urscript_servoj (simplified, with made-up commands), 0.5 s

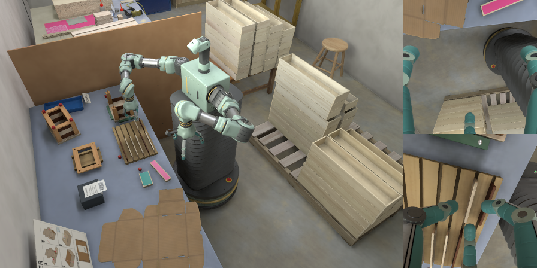R joints 88 52 -92 119 -125 104 62, 426 -234 92, 0 3 -100, -89 45 2, 37, tips 0 -27 146, 23 14 146, -23 13 147. L joints 128 65 -99 111 -117 137 -79, 382 354 319, 0 0 -100, 24 -97 0, 142, tips 0 82 147, 71 -41 147, -71 -41 147. Torso joints 307. Base. Camera 911 1228 1444, -40 -57 -72, -82 58 0
right: servoj([1.5390, 0.9051, -1.6032, 2.0826, -2.1777, 1.8203, 1.0738])
right: rq_move(188)
right: set_thumb([0.000, -0.027, 0.146])
right: set_index([0.023, 0.014, 0.146])
right: set_middle([-0.023, 0.013, 0.147])
left: servoj([2.2364, 1.1289, -1.7261, 1.9423, -2.0438, 2.3996, -1.3746])
left: rq_move(0)
left: set_thumb([0.000, 0.082, 0.147])
left: set_index([0.071, -0.041, 0.147])
left: set_middle([-0.071, -0.041, 0.147])
set_torso([0.307])
set_base([0.000, 0.000, 0.0000])

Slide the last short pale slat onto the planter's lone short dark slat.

right: servoj([1.5160, 0.8554, -1.6663, 2.0858, -2.2151, 1.7621, 0.8747])
right: set_thumb([0.000, -0.027, 0.147])
right: set_middle([-0.024, 0.013, 0.147])
set_base([0.000, 0.000, 0.0004])
